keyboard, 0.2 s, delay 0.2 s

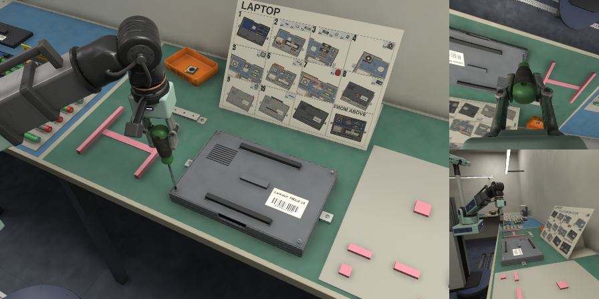R -161 618 594, 0 100 0, -98 0 19, 31. Base. Camera 820, -4 74 67, 100 6 0

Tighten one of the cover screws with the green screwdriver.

> d1 e26 x9
